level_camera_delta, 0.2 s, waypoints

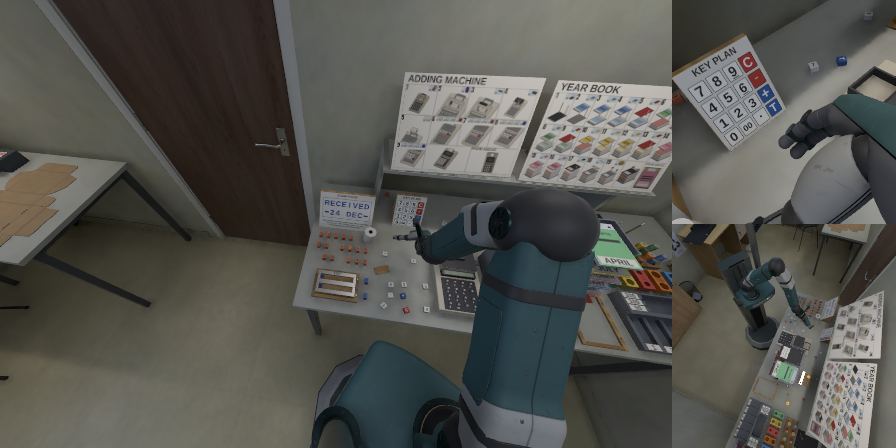R 266 721 471, -51 69 52, 85 33 40, 76, tips 15 1 124, 21 92 125, 4 92 125. Base. Camera 851, 0 81 59, 100 0 0

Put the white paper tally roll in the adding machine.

R442513523525489500499t500500500i500500500m500500500 B500500500
